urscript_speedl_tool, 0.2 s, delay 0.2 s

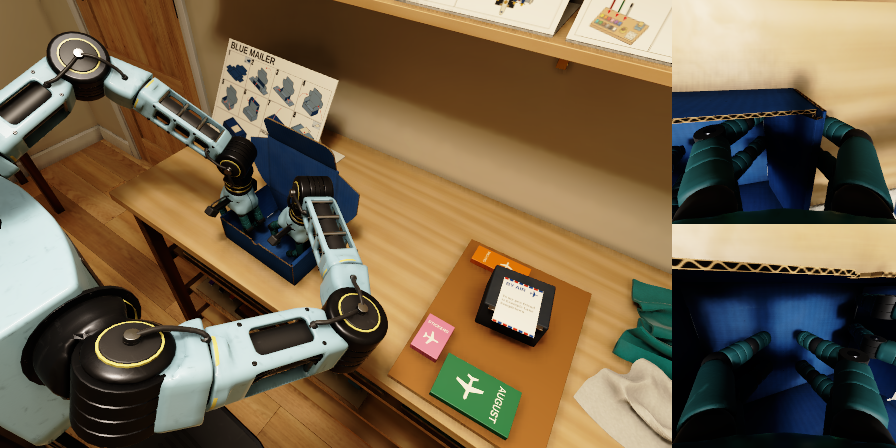R -102 718 629, -29 93 23, -73 -37 58, 26, tips 19 -21 131, 19 21 131, -19 21 131, -19 -21 131. L -225 712 685, -13 98 11, -76 -17 62, 36, tips 18 26 131, 19 -26 131, -19 -26 130, -19 26 131. Base. Camera 743, 1 72 69, 100 -2 0

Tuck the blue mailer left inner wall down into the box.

speedl(in_tool([0.000, 0.000, 0.000, 0.00, 0.00, 0.00]), a=5) # right
rq_move(163) # right
set_thumb([0.000, 0.000, 0.000]) # right
set_index([0.000, 0.000, 0.000]) # right
set_middle([0.000, 0.000, 0.000]) # right
set_ring([0.000, 0.000, 0.000]) # right
speedl(in_tool([-0.001, 0.004, -0.002, 0.00, 0.00, 0.00]), a=5) # left
rq_move(186) # left
set_thumb([0.000, -0.025, 0.000]) # left
set_index([0.000, 0.000, 0.000]) # left
set_middle([0.000, 0.024, -0.002]) # left
set_ring([0.000, 0.009, 0.001]) # left
set_base([0.000, 0.000, 0.00])
